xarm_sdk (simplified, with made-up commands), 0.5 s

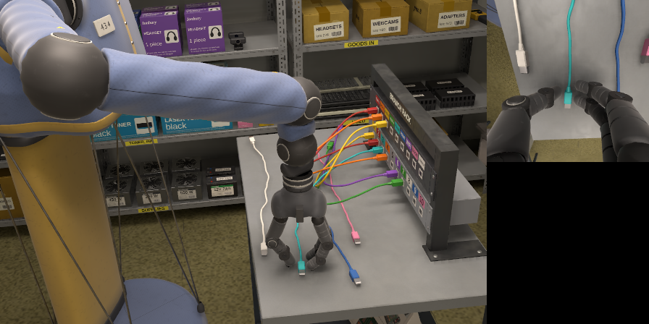R 702 -389 22, 1 -3 -100, 98 22 0, 22, tips 0 -22 176, 15 22 178, -15 22 178. Base. Camera 882 -1336 802, -25 83 -49, 96 25 -7
arm.set_servo_cartesian([702.4, -389.4, 22.2, 179.8, 1.7, 102.4])
arm.set_gripper_position(122)
arm.move_thumb(0.0, -22.5, 176.3)
arm.move_index(15.2, 21.9, 177.6)
arm.move_middle(-15.2, 21.9, 178.0)
base.move(0.0, 0.0, 0.0)

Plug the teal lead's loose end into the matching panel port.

arm.set_servo_cartesian([703.0, -389.7, 19.1, 179.9, 1.8, 102.3])
arm.set_gripper_position(74)
arm.move_thumb(0.0, -18.3, 176.4)
arm.move_index(15.2, 18.0, 178.0)
arm.move_middle(-15.2, 17.4, 178.0)
